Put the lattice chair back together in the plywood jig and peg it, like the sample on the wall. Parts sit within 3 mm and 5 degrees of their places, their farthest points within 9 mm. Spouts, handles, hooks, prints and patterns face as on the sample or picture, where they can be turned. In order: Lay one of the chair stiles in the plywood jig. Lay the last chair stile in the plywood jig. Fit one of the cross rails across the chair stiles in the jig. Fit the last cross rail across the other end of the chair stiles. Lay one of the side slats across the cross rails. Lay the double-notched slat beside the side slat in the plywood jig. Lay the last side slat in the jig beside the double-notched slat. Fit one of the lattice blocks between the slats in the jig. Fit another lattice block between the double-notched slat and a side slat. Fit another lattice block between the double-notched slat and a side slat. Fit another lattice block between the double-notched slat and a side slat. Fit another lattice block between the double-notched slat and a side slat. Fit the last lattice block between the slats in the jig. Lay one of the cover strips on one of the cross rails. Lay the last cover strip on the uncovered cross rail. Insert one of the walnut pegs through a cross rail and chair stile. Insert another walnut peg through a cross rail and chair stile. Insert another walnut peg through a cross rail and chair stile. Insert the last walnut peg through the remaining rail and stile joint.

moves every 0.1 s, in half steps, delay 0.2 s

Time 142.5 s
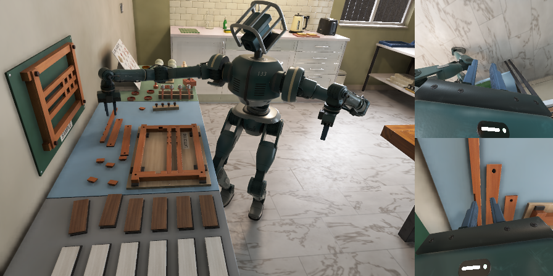C530 R376663579498600500596502527028e439618620 L636650513499600500450500413028e689627555

R491534507500514500500
hold
R500500498
hold
hold
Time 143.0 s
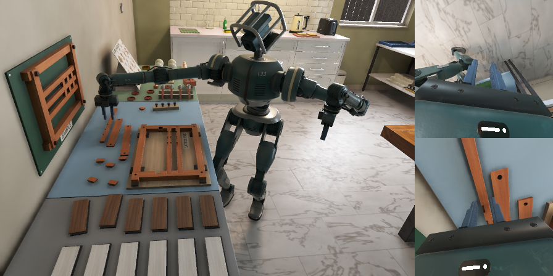C530 R372670581498600500599502512028e440620617 L636650513499600500450500413028e689627555

R500508500
R500516502
R500514500
hold
hold
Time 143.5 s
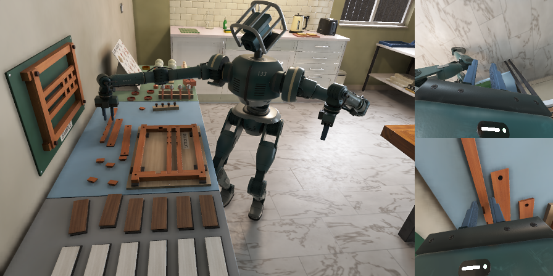C530 R372673581498600500599502512028e440621617 L636650513500600500450500413028e689627555

hold
R500500500
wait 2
R500502500498500502500
R500504498
R498512500
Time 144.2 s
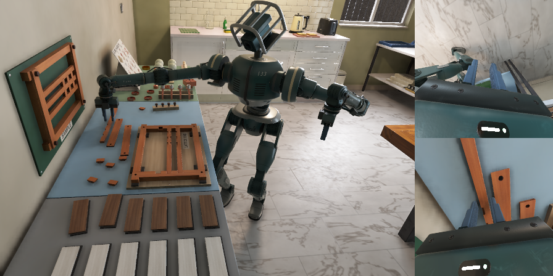C530 R372673581497600499599503512028e440621618 L636650513500600500450500413028e689627555

R500520500
R500522502
R498516500500502502500
R500510500
R500502500500500500500
